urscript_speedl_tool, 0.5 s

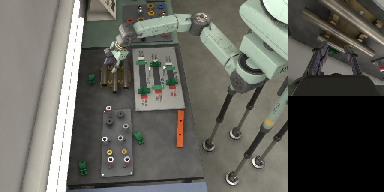R -179 1090 1018, -40 92 0, 50 22 -84, 49. Base. Camera 1165, -1 80 60, 100 1 0

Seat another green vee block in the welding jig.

speedl(in_tool([-0.117, -0.029, 0.074, 0.00, -0.27, 0.65]), a=5)
rq_move(150)
set_base([0.000, 0.000, 0.000])
